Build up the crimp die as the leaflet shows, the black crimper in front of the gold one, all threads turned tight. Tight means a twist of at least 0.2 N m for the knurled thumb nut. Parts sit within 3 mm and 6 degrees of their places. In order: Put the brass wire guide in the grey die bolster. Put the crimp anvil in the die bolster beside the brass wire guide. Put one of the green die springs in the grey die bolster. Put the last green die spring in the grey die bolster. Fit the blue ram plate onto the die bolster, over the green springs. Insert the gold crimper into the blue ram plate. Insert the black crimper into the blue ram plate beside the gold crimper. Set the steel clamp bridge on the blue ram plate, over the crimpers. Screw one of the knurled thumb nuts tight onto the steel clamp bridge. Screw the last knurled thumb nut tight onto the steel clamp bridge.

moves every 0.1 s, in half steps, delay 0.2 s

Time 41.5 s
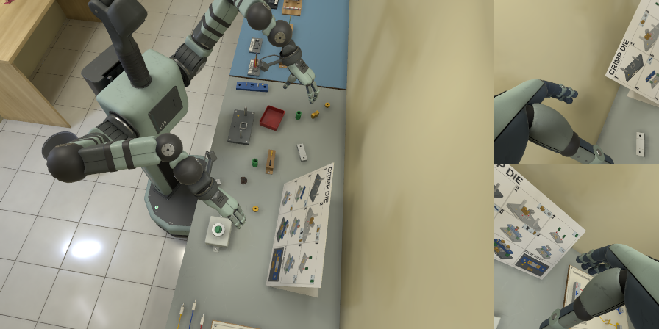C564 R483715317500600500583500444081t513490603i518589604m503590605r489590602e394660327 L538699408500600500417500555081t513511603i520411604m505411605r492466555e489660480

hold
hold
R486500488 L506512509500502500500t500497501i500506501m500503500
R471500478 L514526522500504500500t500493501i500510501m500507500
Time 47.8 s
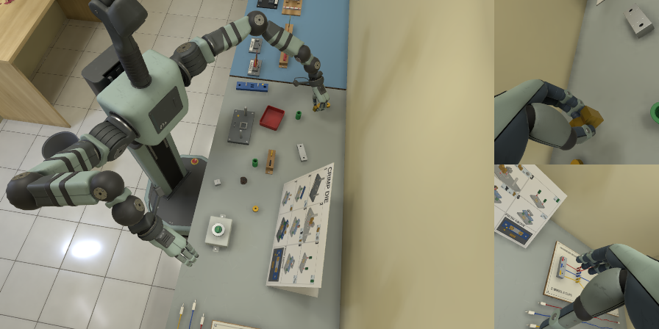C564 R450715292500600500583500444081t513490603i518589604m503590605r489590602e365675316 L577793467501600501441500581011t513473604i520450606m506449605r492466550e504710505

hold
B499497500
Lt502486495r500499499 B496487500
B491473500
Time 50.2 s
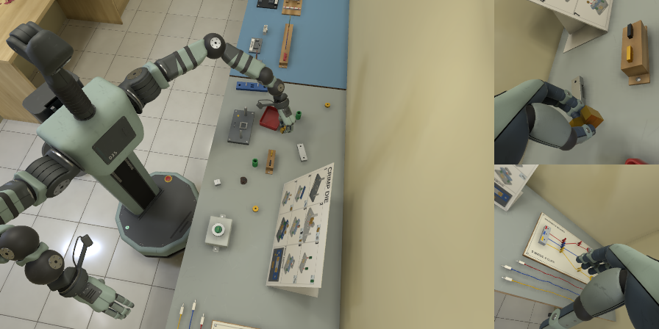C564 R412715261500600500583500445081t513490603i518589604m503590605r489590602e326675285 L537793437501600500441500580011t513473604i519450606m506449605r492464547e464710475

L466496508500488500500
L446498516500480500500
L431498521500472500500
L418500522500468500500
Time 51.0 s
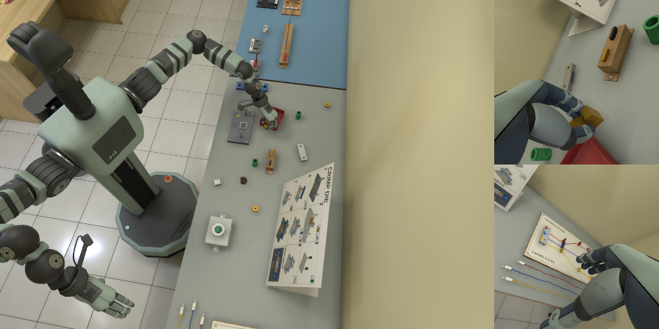C564 R412715262500600500583500445081t513490603i518589604m503590605r489590602e326675285 L514794444501600500418500557011t513473604i519450606m506449605r492464547e439728496

L409502523500464500500
L411506525500464500500
L417506524499466502500
L426508520499472502500
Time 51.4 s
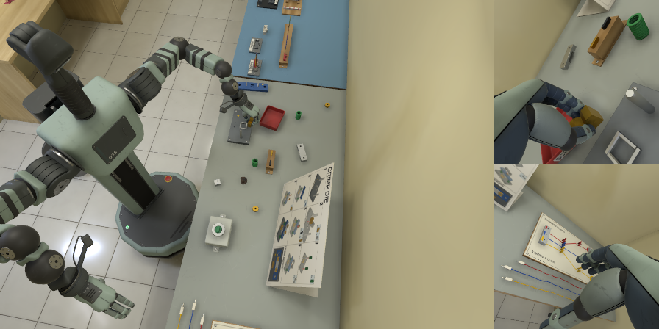C564 R412715261500600500583500445081t513490603i518589604m503590605r489590602e326674285 L495795449501600500406501533011t513473604i519450606m506449605r492464547e420739501

L438510516502476501500e445518499
L457512510502484501500e461516498
L472514505500490500500e472512495
hold
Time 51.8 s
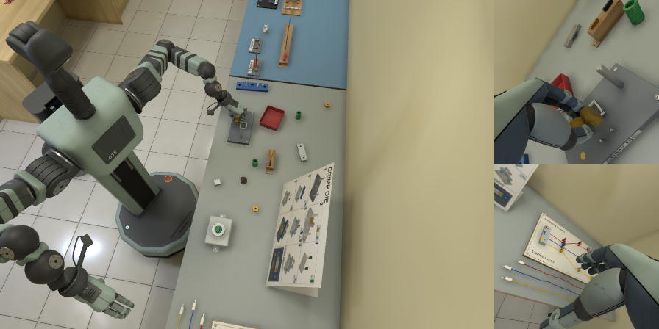C564 R412715261500600500583500445081t513490603i518589604m503590605r489590602e327674285 L482797453500600500401500516011t513473604i519449606m506449605r492464547e407743502

Lt502487497i499508497
hold
hold
hold
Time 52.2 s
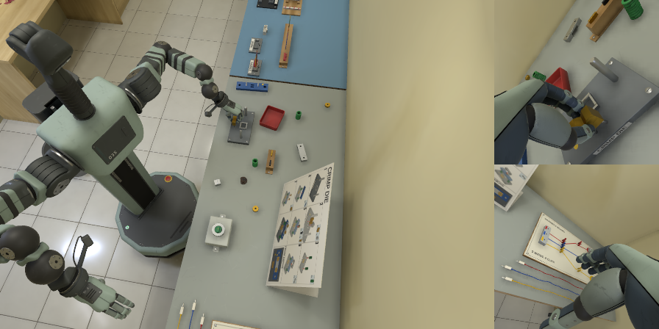C564 R412715261500600500583500445081t513490603i518589604m503590605r489590602e327674285 L481798453500600500401500514011t513474605i520450605m506450605r492464547e405743502

Lt501486495
L497500501
hold
L497500501
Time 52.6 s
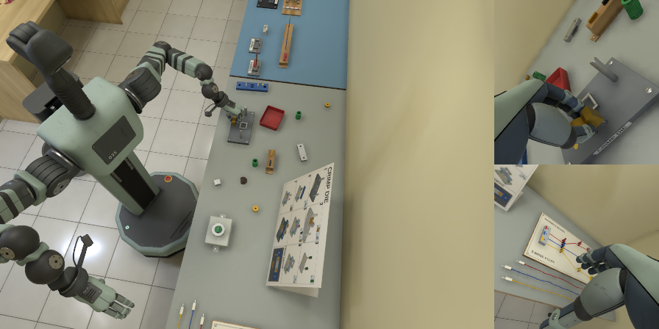C564 R412715261500600500583500445081t513490603i518589604m503590605r489590602e327674285 L481798453500600500401500514011t514474605i520450605m506450605r492464547e405743502

hold
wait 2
L499506502496502502500
L499512502495504504500m499505498
L499512502496504502500
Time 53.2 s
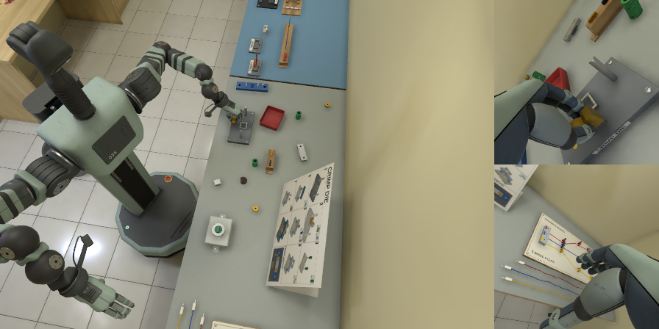C564 R412715261500600500583500445081t513490603i518589604m503590605r489590602e327674285 L481799453500600500401500515011t513474604i520450605m506450605r492464547e404744502

L499508502
L499510502
L498512499
L498512499
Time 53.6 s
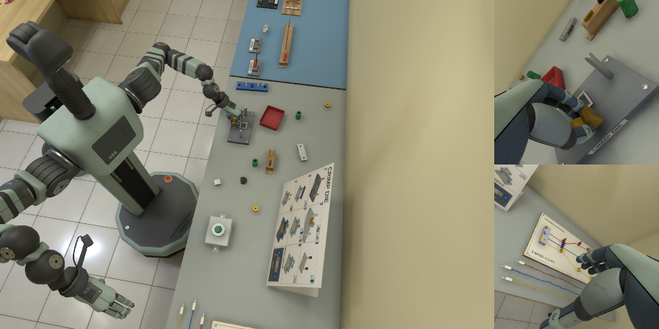C564 R412715261500600500583500445081t513490603i518589604m503590605r489590602e327674285 L481802453498600498401499517011t513474604i520450605m505450605r492464547e403745501

L499510502e503492502
Le502490504
hold
L497502501
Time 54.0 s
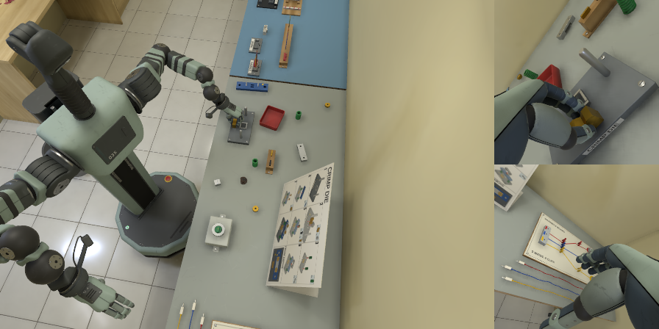C564 R412715261500600500583500445081t513490603i518589604m503590605r489590602e327674285 L481804453499600498401499517011t513474604i520450605m505450605r492464547e403744501

hold
Lt501489497i499505498m500504499
Lt500496499i500502499m500501499
L497500501t500501500i500499500m500499500
hold
L497498501t500501500i500499500m500499500
L497496501t500501500i500499500m500499500
L499492502t500503500i500497500m500497500
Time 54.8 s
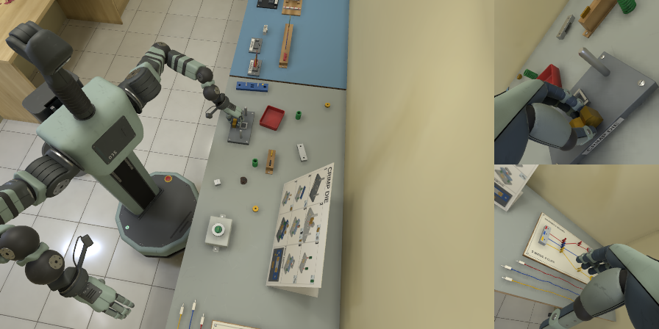C564 R412715261500600500583500445081t513490603i518589604m503590605r489590602e327674285 L481804453499600498401499517015t513475605i520448605m505448605r492464547e403744501

L499480502t500506500i500493500m500493500r500501502
L498462499t500509500i500490500m500490500r500502505
L502442489500498500500t500510500i500489500m500489500r500502505
L507430476499496502500t500510500i500490500m500490500r500501505
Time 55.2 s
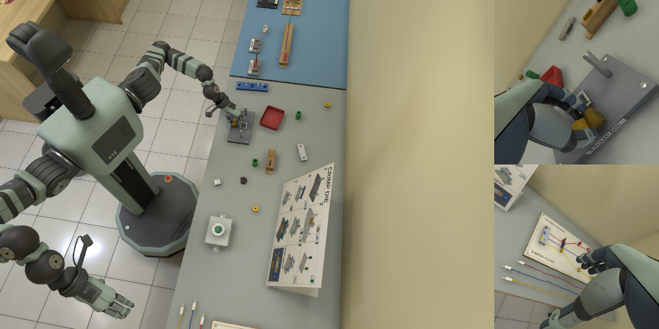C564 R412715261500600500583500445081t513490603i518589604m503590605r489590602e327674285 L481800453499600498401499517027t513481605i520442605m506442605r492465549e405742502

L517438446502492501500t500506500i500493500r500500504
L525458420502488501500
L528484408500484500500
L525504409500484500500r500500501
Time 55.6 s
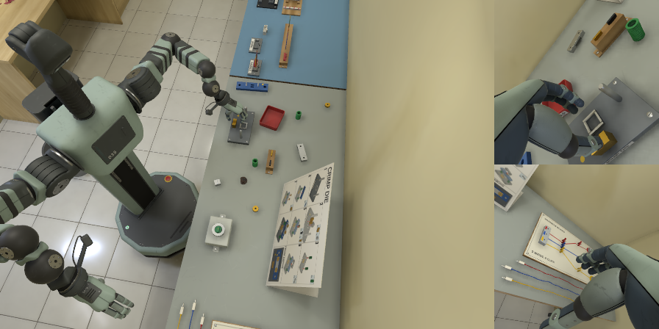C564 R412715262500600500583500445081t513490603i518589604m503590605r489590602e327674285 L484788442498600498401499512045t513490605i520432605m506432605r492466555e426730502

L514514411501484498500
L499516412501484498500
L485518411500482500500
L474518410500482500500e610454309
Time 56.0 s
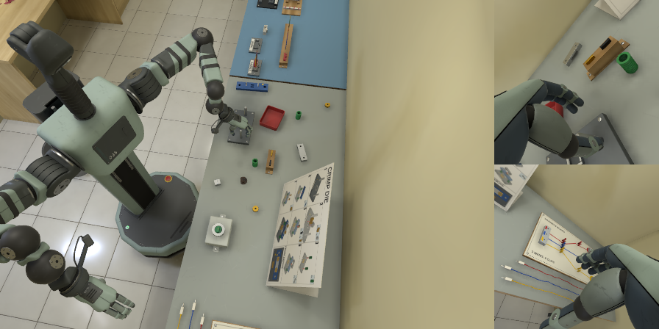C564 R412715261500600500583500445081t513490603i518589604m503590605r489590602e326674285 L488790424499600499400499500046t513490605i520431605m506432605r492466555e459712482

L465518409500482500500e579476297
L457518411500482500500e545474289
L453518415500484500500e511468293
L445518417501484498500e482474297
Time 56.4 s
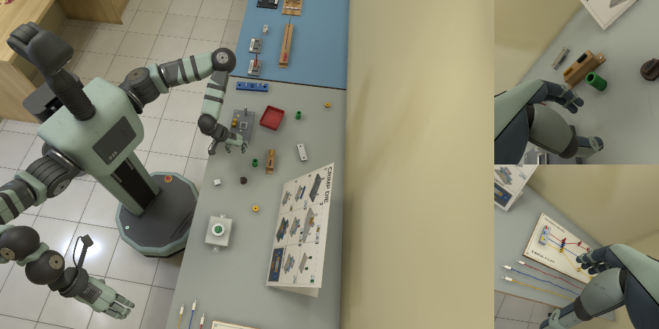C564 R412715261500600500583500445081t513490603i518589604m503590605r489590602e326675285 L481794405499600499401499488046t513490605i520431605m506432605r492466555e476704440

L439518415499482497500e455480306
L439520423500482500500e439484336
L448516434500486500500e433486373
L459512450500490500500e445492413
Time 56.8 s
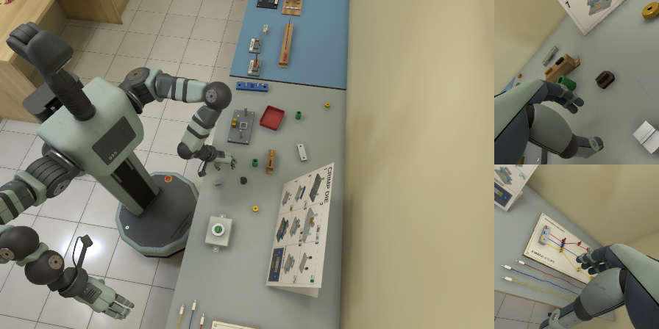C564 R412715261500600500583500445081t513490603i518589604m503590605r489590602e326675285 L470798387500600500403500476046t513490605i520431605m506432605r492466555e468700401

L471508468500494500500e460496444
L484504484e479498474
hold
hold
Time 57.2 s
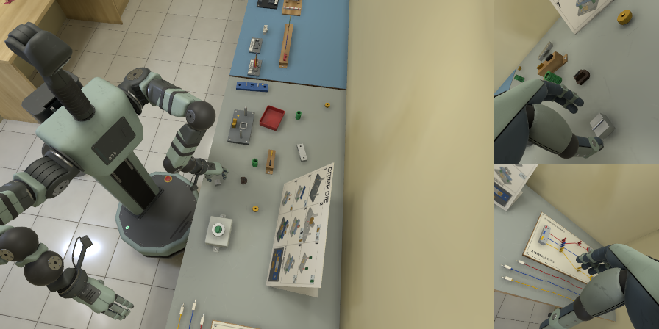C564 R412715261500600500583500445081t513490603i518589604m503590605r489590602e326674285 L463801379500600500404501471046t513490605i520431605m506432605r492466555e459698387

hold
hold
hold
L499500502500498500500
L499500504
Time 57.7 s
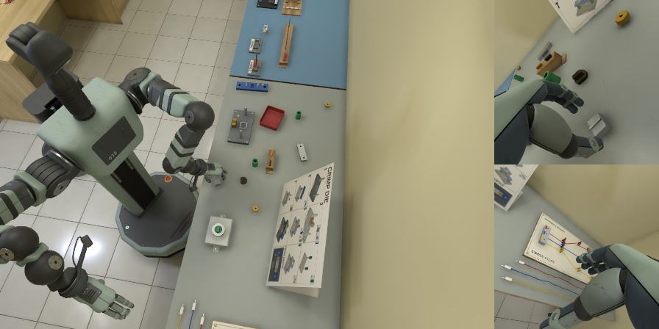C564 R412715261500600500583500445081t513490603i518589604m503590605r489590602e326675285 L463800379500600500404500471046t513490605i520431605m506432605r492466555e459698387

hold
L501498503
hold
hold
L501508503498502499500t500498500i500502500m500502500
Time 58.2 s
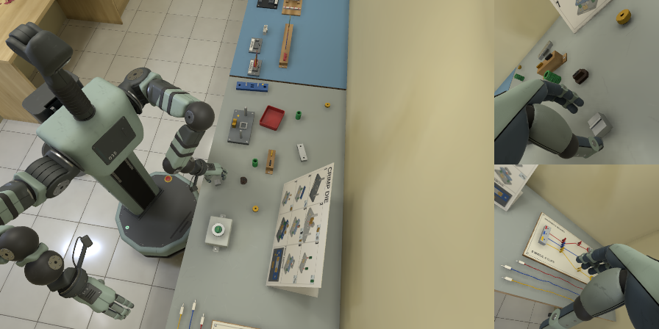C564 R412715261500600500583500445081t513490603i518589604m503590605r489590602e326675285 L463800379500600500405500470046t513490605i520431605m506432605r492466555e459698387

L501516503498504499500t500495500i500505500m500505500e492506487
L501522503498506499500t500495500e488508482
L502520501t500495500i500505500m500505500e490510486
L499518502t500496500i500505500m500505500e496512492
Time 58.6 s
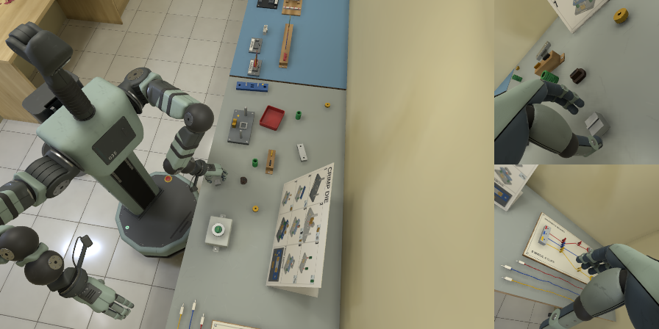C564 R412715261500600500583500445081t513490603i518589604m503590605r489590602e326674285 L463803379501600499404501473039t513487605i520435605m506435605r492466555e457699385

L499514502t500496500i500505500m500505500e497512493
L499510502t500496500i500505500m500505500
Lt500496500i500505500m500505500
L499502504t500495500i500506500m500505500
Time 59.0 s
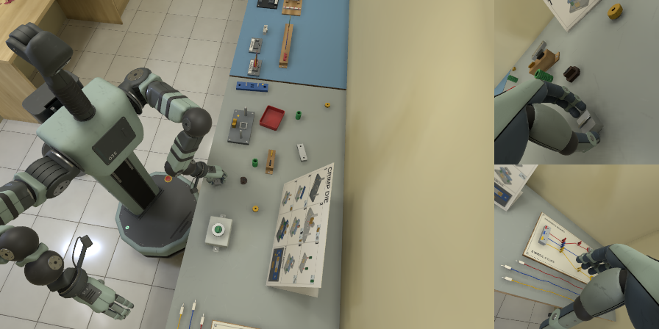C564 R412715261500600500583500445081t513490603i518589604m503590605r489590602e326674285 L464806379501600499404501473028t513482605i520441605m505441605r492466555e457702384

Lt500495500i500506500m500505500
Lt499500500i500506500m500505500
Lt500496499i500502499m500501499
L499498502t500491498i499502499m500502499r500500499
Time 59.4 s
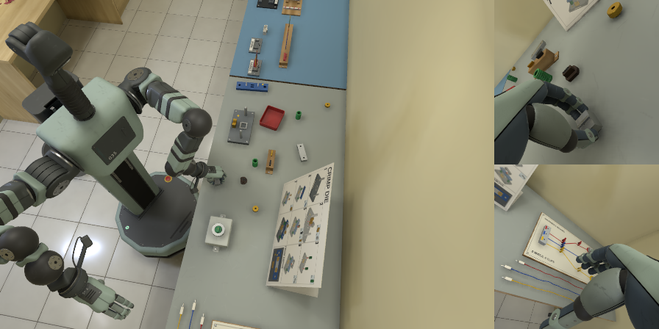C564 R412715261500600500583500445081t513490603i518589604m503590605r489590602e326674285 L464807379501600499404501473021t513480605i520446606m506446606r492466555e457702384

L499492502t501485496i499503498m499503498r500500497
L499480504i499505498e489474498
L504460515500494500500i499507498m500506498e486448503
L509442530500488500500r500500498
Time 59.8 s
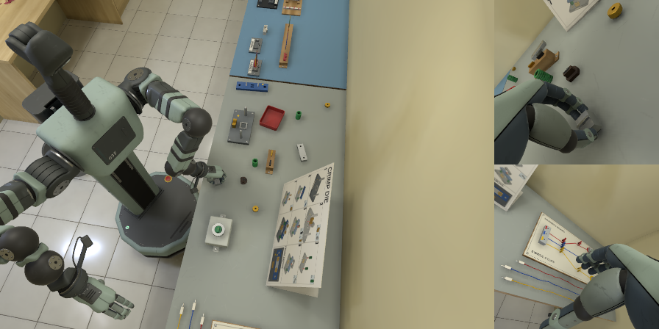C564 R412715261500600500583500445081t513490603i518589604m503590605r489590602e326675285 L464805379501600499404501473020t513477604i520445605m505445605r492466553e456700383

L519440554500476500500t501489497r500500498
L530450578500466500500r500500498
L534462593500460500500
L535472598500458500500r500500498
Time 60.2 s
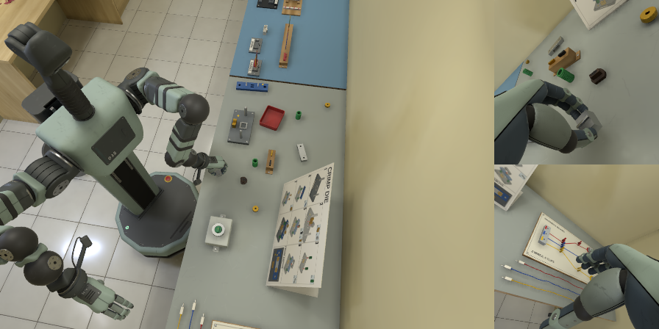C564 R411715261500600500583500445081t513490603i518589604m503590605r489590602e326674285 L467794389501600499409501458020t513478604i520446605m506446605r492466551e458687391

L535478596500458500500
L535480596500458500500
L535480598500456500500t502488497r500499498e526484594
L535480598500456500500e520484600
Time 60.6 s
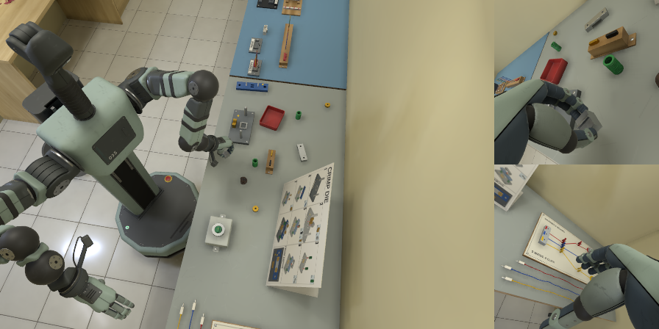C564 R412715261500600500583500445081t513490603i518589604m503590605r489590602e326675285 L475789409501600499426500432020t513478604i520446605m506446605r492466549e464681408

L536480597500458500500e510486596
L536482597500458500500e503488592
L535486598501458498500r500499499e501496588
L533496594501458498500
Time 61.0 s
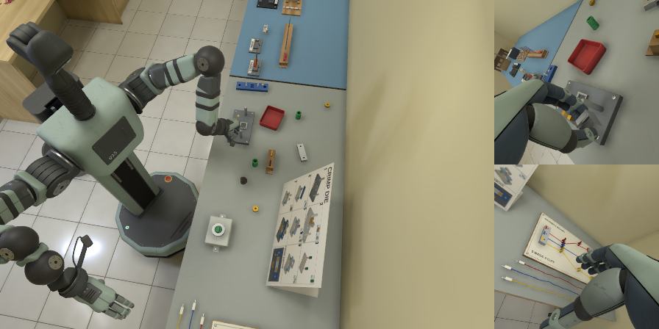C564 R412715261500600500583500445081t513490603i518589604m503590605r489590602e326675285 L483785430501600499451500413020t513478604i520446605m506446605r492465547e467678429

L533518587500460500500
L527540574500468500500
L519556551500478500500
L510558528501488498500
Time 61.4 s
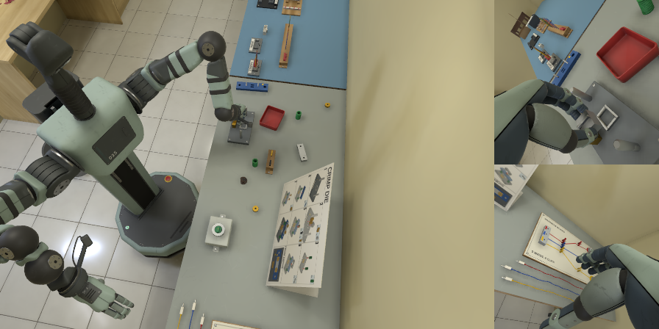C564 R412715261500600500583500445081t513490603i518589604m503590605r489590602e326675285 L490788448501600499477499403020t513478604i520446605m506446605r492464547e468682443

L502544511
L498528503
L496514499
hold
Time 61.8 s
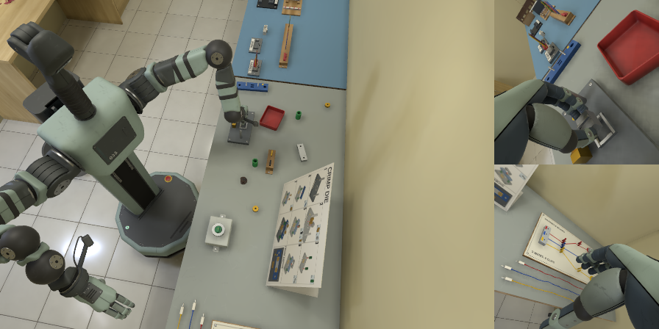C564 R412715261500600500583500445081t513490603i518589604m503590605r489590602e326675285 L492798452501600500483500402020t513478604i520446605m506446605r492464547e472690442

hold
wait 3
L500498500
hold
L498498499
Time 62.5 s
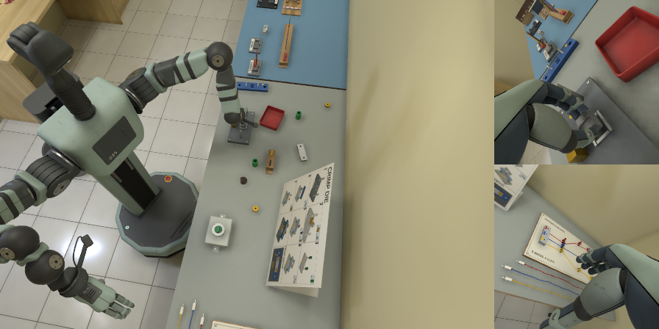C564 R412715261500600500583500445081t513490603i518589604m503590605r489590602e326675285 L492799451502600500482500402020t513478604i520446605m506446605r492464547e472691441

hold
hold
L497502501501500503500
L496504499502502504500
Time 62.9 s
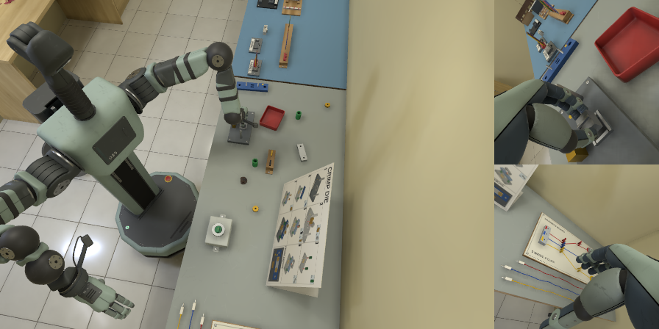C564 R412715261500600500583500445081t513490603i518589604m503590605r489590602e326675285 L492799451502600500482500402020t513478604i520446605m506446605r492464547e472691441

L497506501
L497506501
L498506503t500488497m499506497
L499506502
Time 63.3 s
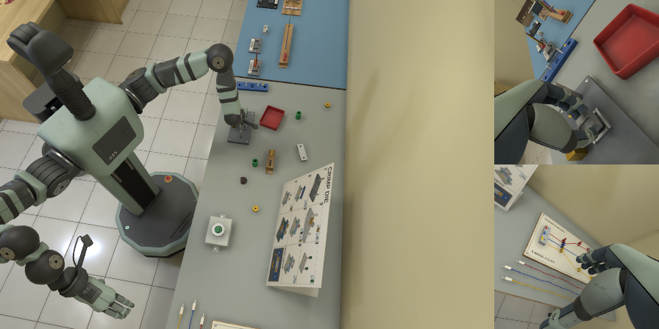C564 R412715261500600500583500445081t513490603i518589604m503590605r489590602e326675285 L491800451500600501481501402020t513478604i520446605m506446605r492464547e473692440

L499508502
L498508499
L497508501
L497510501
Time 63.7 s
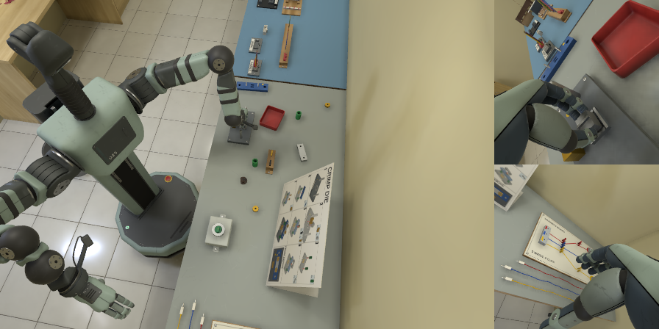C564 R412715261500600500583500445081t513490603i518589604m503590605r489590602e326675285 L491802451500600501481501402020t513478604i520446605m505446605r492464547e473693439

L496508502
hold
hold
hold
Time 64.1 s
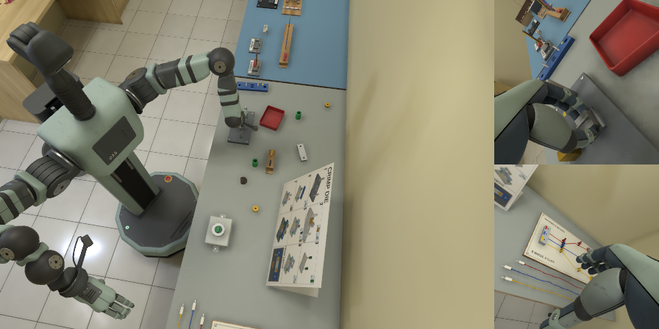C564 R412715261500600500583500445081t513490603i518589604m503590605r489590602e326675285 L491803451500600501481501402020t513478604i520446605m505446604r492464547e474694439

Lt500494499i500503499m500503499
L497500501t501500500i500500501m500501500
L497498501t500501500i500499500m500499500
hold
L499498502t500501500i500499500m500499500
L499494502t500501500i500499500m500499500
L499484502t500505500i500495500m500495500
L499472502t500508500i500491500m500491500r500501504
L507454504500504500500t500510500i500488500m500489500r500501505
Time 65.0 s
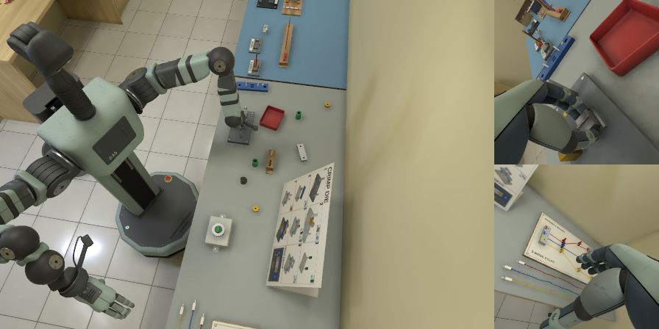C564 R412715261500600500583500445081t513490603i518589604m503590605r489590602e326675285 L491802451500600501481501402024t513480605i520444606m505444605r492464547e473693440

L520440506500510500500m500491501r500500506
L545452511500524500500r500501505
L573476518500538500500m500498500r500501504
L585496521500542500500
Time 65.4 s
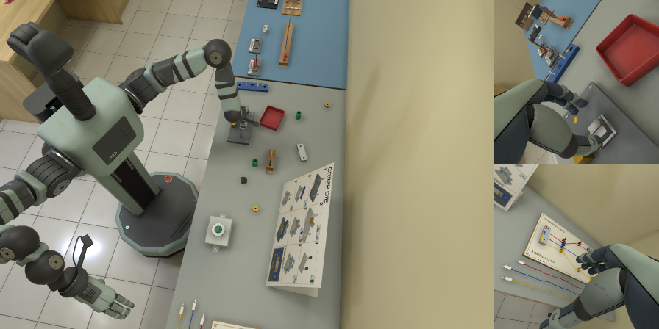C564 R412715261500600500583500445081t513490603i518589604m503590605r489590602e326675285 L494792452500600501476501403046t513490605i520432606m505432605r492465552e470685443

L586504519498542499500
L583508520498542499500m500499500
L583508520498544499500
L580508520500544500500
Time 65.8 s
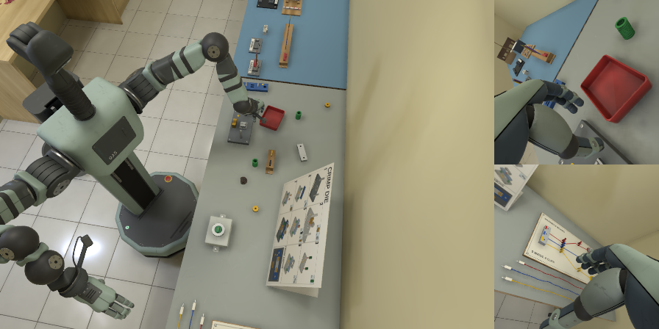C564 R412715261500600500583500445081t513490603i518589604m503590605r489590602e326675285 L512792455500600500448500414047t513491605i520431606m505431605r492466555e469686447

L581506519500542500500
L581506519498542499500
L581508519498542499500
L581508519498542499500
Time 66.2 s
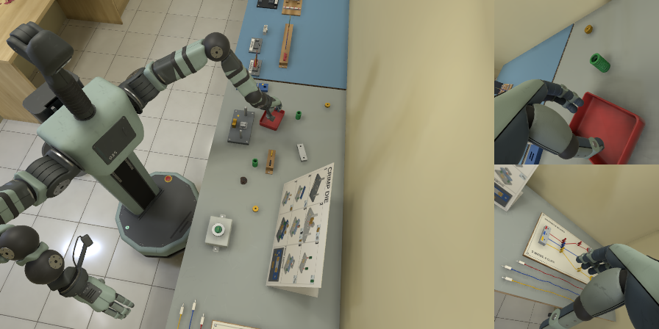C564 R412715261500600500583500445081t513490603i518589604m503590605r489590602e326675285 L530793459500600500425500434048t513491605i520431606m505431605r492466555e470690451

L581506519501542498500
L571504516501538498500
L562504515498534499500
L545502511498526499500
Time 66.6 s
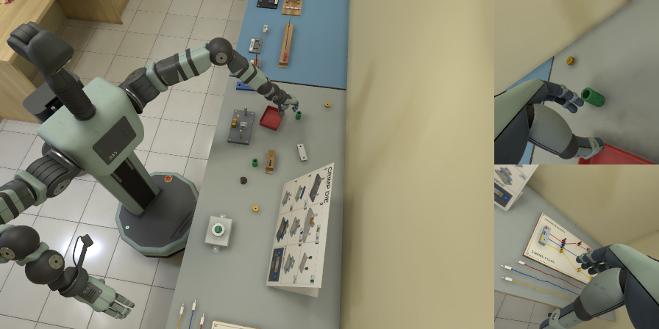C564 R412715261500600500583500445081t513490603i518589604m503590605r489590602e326675285 L548795463500600501408500460048t513491605i520431606m505431605r492466555e473700452

L529500507499516497500
L513500502
L502498501500502500500
hold
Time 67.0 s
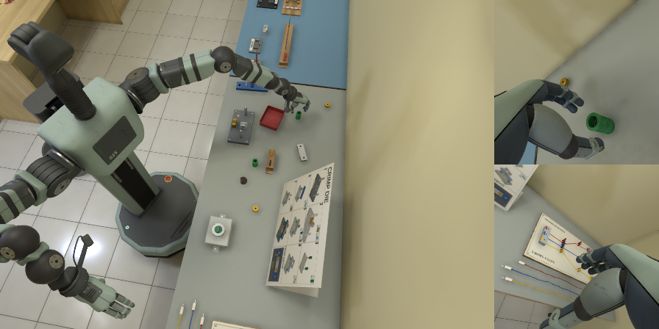C564 R412715262500600500583500445081t513490603i518589604m503590605r489590602e326675285 L557796465501600500403501475048t513491605i520431606m505431605r492466555e474707452

hold
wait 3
L496498499
hold
hold
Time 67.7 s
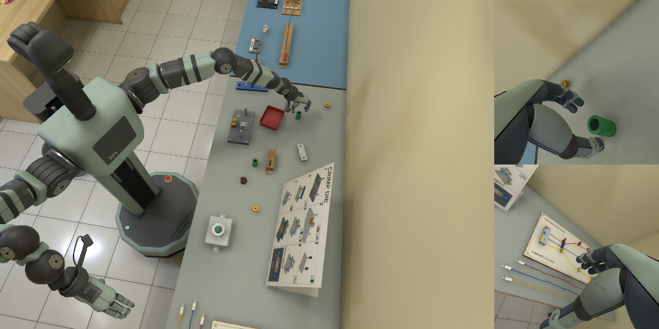C564 R412715261500600500583500445081t513490603i518589604m503590605r489590602e326675285 L557796465500600500403500476048t513491605i520431606m505431605r492466555e474707452

hold
L498508499t500496500i500503500m500504500
L498516499t500495500i500505500m500505500
L497524501t499495500m500505500
L499524502499500497500t499496500i500505500m500505500
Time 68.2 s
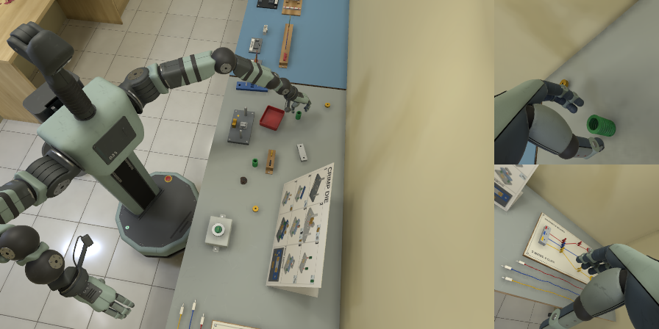C564 R412715261500600500583500445081t513490603i518589604m503590605r489590602e326675285 L557797465500600500403500476045t513490605i520432606m505432605r492466555e474708452

L499520502t500496500i500506500m500505500
L497514501t500496500i500506500m500505500
L498508499500500500500t500496500i500506500m500505500
L497504498t500496500i500507500m500505500
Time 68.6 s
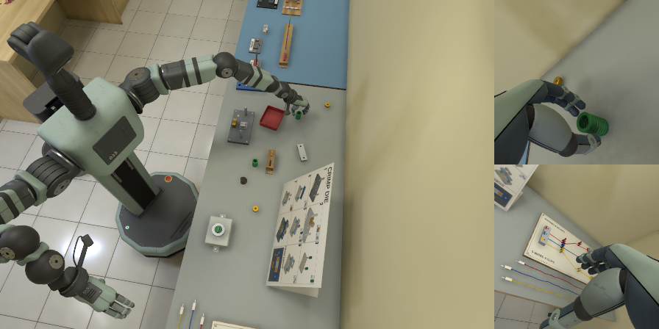C564 R412715261500600500583500445081t513490603i518589604m503590605r489590602e326675285 L557802465501600500403501476033t513484605i520439606m505439605r492466555e475712452

Lt500496500i500507500m500505500
Lt500495500i500507500m500505500
Lt500495500i500507500m500505500
Lt500499500i500502499m500505500
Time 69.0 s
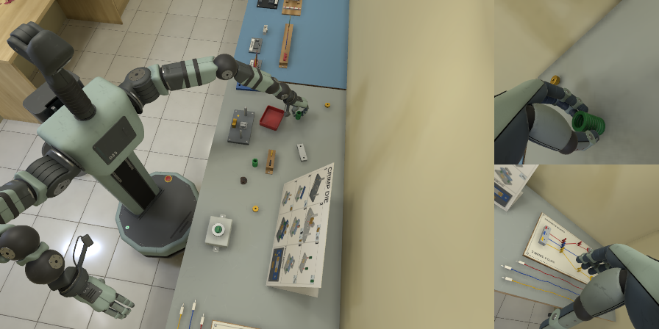C564 R412715261500600500583500445081t513490603i518589604m503590605r489590602e326675285 L557803465501600500403501476022t513480605i520447606m505445605r492466555e475713451

Lt500497499i499504498m500501499
L497490501t501492498i499505498m500502498r500500499
L494480501t501487497i499506498m500503498r500500497
L476460500t501486496i499507498m500505498
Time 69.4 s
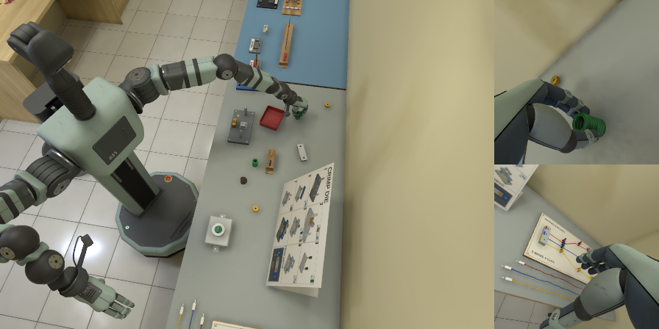C564 R412715261500600500583500445081t513490603i518589604m503590605r489590602e326675285 L557803465501600500403501476019t512480605i520450605m505448605r492466555e475713451

L448446501t501487497
L420442501r500500498
L400452502r500500498
L390462503r500500498
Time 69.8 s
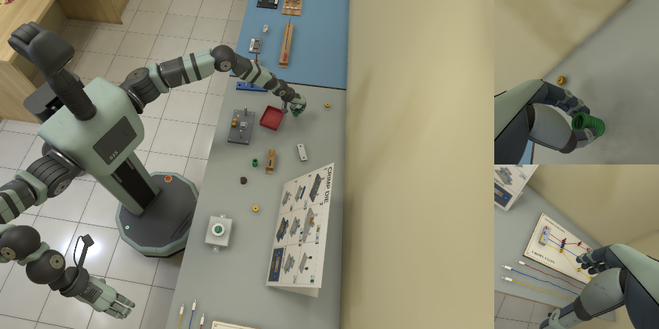C564 R412715261500600500583500445081t513490603i518589604m503590605r489590602e326675285 L550795465501600500403501476017t512478604i520450606m506447605r492466552e471697457

L386468501e448428542
L386470501r500500498
L389470500
L389470500e461434486
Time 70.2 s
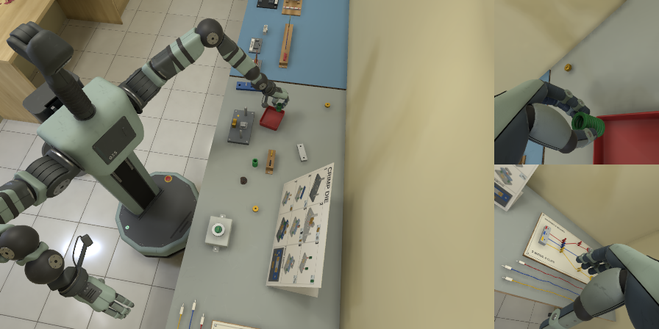C564 R412715261500600500583500445081t513490603i518589604m503590605r489590602e326675285 L527787466502600500403502475017t512478604i520450606m506447605r492466550e460681466

L391474501499500502500r500499498e477438456
L402480502e488452446
L418488500e495470453
L444500501e505490472
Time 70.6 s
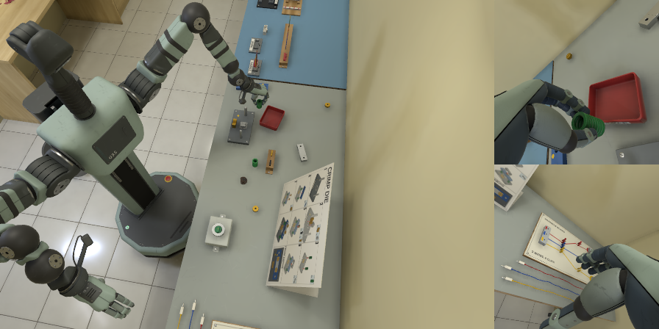C564 R412715261500600500583500445081t513490603i518589604m503590605r489590602e326675285 L505782467501600500403501475017t512478604i520450606m506447605r492465548e453668460

L464508503t502488497r500499499e510502485
L483506503e507504493
Le504504498
hold
